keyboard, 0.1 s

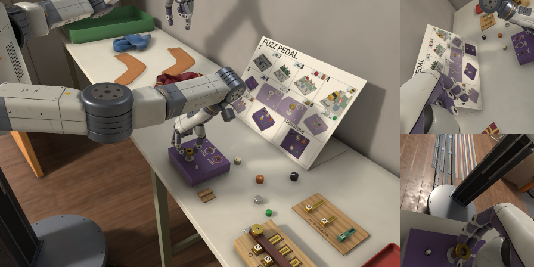R -25 550 662, 0 100 0, -99 0 -12, 18, tips 15 29 124, 24 61 125, 6 63 125, -10 42 56, -22 41 51. L -67 304 1030, 0 100 0, -79 0 62, 38, tips 15 -11 124, 15 -83 126, 7 -44 74, -10 -40 66, -21 -39 60. Base. Camera 627, 1 60 80, 100 -1 0

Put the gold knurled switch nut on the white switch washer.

R> f2 x15 L> x1
